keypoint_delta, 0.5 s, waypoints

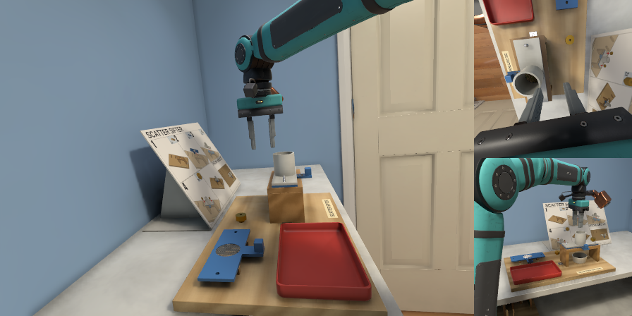R 60 81 679, 0 100 0, -100 0 7, 38. Camera 279, -2 16 99, 99 10 0

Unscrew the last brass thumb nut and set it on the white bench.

R542493536488500467515500535
